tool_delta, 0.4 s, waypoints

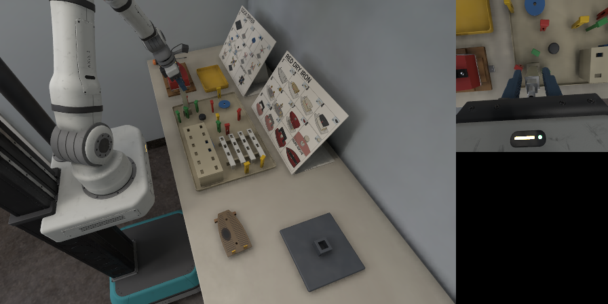R -220 647 890, 29 95 10, 32 0 -95, 36. Base. Camera 811, -3 78 62, 100 4 0

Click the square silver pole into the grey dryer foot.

R500500500499500501464 B500500500
